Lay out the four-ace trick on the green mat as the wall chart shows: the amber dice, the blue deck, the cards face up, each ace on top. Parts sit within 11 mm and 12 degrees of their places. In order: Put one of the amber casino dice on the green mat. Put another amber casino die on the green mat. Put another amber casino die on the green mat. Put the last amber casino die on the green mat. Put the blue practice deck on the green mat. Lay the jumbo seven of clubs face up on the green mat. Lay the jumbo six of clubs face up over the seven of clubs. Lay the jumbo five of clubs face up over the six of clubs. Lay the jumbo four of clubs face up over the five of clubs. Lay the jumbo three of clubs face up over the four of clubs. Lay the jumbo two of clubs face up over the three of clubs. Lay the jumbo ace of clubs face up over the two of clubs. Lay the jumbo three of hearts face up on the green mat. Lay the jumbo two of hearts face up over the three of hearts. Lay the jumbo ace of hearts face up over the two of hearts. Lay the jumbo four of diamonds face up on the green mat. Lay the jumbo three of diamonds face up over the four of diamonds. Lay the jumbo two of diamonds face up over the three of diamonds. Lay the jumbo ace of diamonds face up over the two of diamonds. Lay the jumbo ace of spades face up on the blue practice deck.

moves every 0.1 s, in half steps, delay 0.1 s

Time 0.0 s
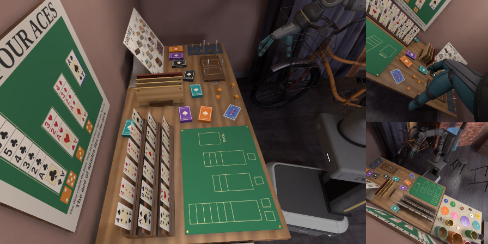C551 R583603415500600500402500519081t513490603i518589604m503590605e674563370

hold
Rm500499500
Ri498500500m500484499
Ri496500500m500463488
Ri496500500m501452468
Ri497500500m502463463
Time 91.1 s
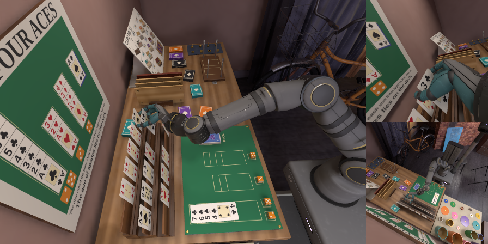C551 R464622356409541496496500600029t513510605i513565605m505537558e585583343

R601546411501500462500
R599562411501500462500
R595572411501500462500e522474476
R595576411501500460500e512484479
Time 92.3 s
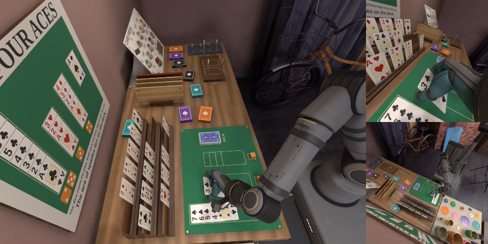C551 R517659306457590498496500600029t513510605i513565605m505537558e585577329

R554560450502500478500
R534550470499500486500
R517536489t501503500
R506524498i500499501
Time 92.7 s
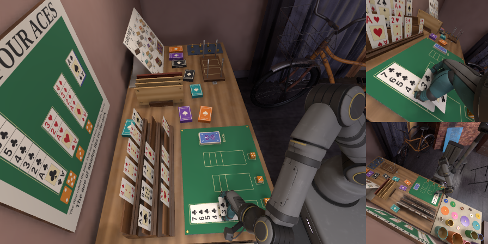C551 R527669297469595499496500600029t513510605i513565605m505537558e579581327

R502512500t500501500i500499500
Rt500499500i500500499
Rt499498500i500500499
Rt500498500i500502500
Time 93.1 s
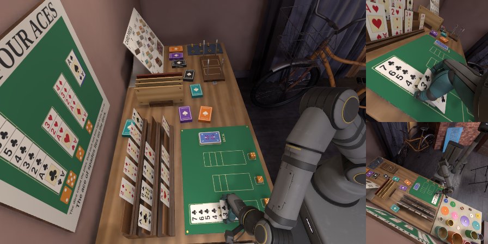C551 R528672297469595498495500600030t513509605i513566604m505537558e578582326

Rt500497500i500503501
Rt500494500i500508501m500500501
Rt500492500i500510501m500500503
Rt500495500i500508500m500500504
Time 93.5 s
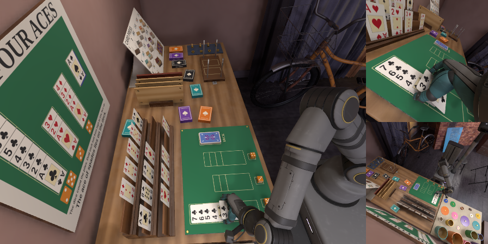C551 R528672297469595498495500600037t513505605i513571605m505537558e578582326

hold
Rm500500502
hold
hold
R496488504500500502500
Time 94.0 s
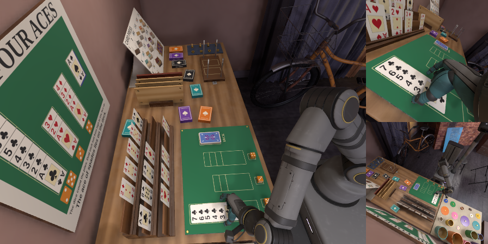C551 R528672297469595498495500600044t513501605i513577605m505536562e578582326

R487474509499500508500
R466458522501500520500e523482510
R443446534499500536500t500502500i500498500e529478512
R420440546498500550500i500496500
